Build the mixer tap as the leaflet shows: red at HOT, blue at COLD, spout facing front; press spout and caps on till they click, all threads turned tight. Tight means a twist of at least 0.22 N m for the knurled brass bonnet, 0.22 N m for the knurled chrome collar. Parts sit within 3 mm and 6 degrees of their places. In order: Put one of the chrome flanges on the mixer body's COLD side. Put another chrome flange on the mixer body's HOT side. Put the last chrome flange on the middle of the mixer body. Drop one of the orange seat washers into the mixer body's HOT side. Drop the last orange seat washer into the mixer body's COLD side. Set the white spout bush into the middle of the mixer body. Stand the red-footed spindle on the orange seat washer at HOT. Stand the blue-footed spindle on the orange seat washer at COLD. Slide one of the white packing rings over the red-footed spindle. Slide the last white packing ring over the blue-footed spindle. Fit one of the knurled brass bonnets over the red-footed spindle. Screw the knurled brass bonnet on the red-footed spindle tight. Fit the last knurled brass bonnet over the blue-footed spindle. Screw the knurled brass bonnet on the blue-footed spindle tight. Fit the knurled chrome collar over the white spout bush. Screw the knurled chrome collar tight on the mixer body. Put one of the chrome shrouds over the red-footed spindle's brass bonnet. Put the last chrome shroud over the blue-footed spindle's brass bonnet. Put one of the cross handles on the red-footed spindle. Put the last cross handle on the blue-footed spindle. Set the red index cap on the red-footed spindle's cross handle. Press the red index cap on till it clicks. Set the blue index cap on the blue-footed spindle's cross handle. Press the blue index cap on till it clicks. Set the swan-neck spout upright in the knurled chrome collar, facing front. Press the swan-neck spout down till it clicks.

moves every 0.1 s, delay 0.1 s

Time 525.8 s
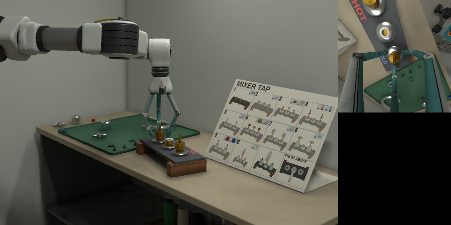C513 R493615680500600500405500530045t500471699i525515700m475514700e465525593

R499498499500426500500
R499498499500426500500
R499498500500426500500
R498499500501425500500
R498499500501438500500
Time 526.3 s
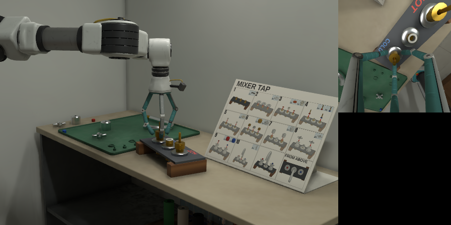C513 R493615680500600500428500431045t500471699i525515700m475514700e465525593

R498499499500461500500
hold
R499498499500495500500
hold
hold
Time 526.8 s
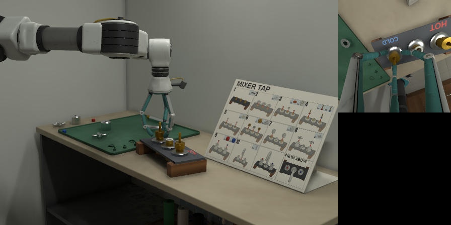C513 R493615680500600500465500406045t500471699i525515700m475514700e465525593

hold
Rt500502500i498498500m503499500
Rt500507500i496497500m505498500
Rt500509500i496497500
Rt500504500i496498500m504497500
Rt500499500i496498500m504497500
